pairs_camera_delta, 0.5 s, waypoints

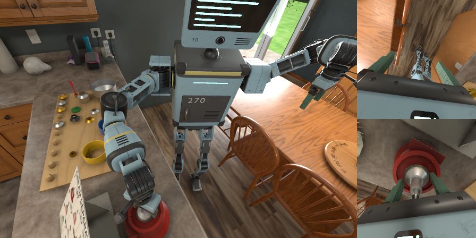R -121 327 607, -5 73 68, -91 -31 26, 68. L 572 -74 722, -6 72 69, -84 34 -43, 110. Base. Camera 797, 6 -72 -69

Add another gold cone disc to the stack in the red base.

R: position x=+11 y=-129 z=-121 | base forward=+0 left=+0 turn_left=+0.0
